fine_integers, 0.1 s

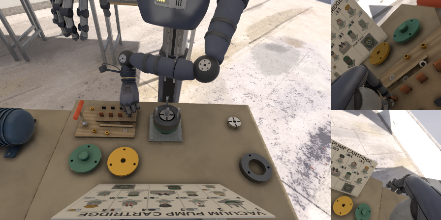R 510 -85 1316, 0 0 -100, 100 0 0, 96, tips 15 -12 123, 21 106 124, 4 106 125, -13 107 122, -28 104 102. L 399 -91 889, 5 10 -99, -96 -26 -7, 0, tips 15 -38 125, 16 -54 126, 6 -44 74, -10 -40 66, -21 -39 59. Base. Camera 864 145 1490, -65 -11 -75, -23 97 6
50956,-8520,131620,22213,22216,-3,9600,1495,-1205,12306,2111,10564,12424,395,10632,12533,-1254,10668,12163,-2815,10435,10223,39901,-9069,88858,-24051,18427,412,0,1486,-3765,12538,1647,-5351,12609,647,-4385,7398,-970,-3994,6591,-2092,-3930,5914,0,0,0

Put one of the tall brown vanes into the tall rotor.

50978,-8527,131609,22213,22215,-5,9600,1492,-1200,12307,2112,10562,12425,393,10631,12533,-1256,10666,12164,-2816,10434,10224,39915,-9072,88965,-24051,18431,418,0,1603,-4513,12249,1744,-5007,12411,646,-4385,7107,-971,-3994,6300,-2091,-3929,5722,1,0,-1
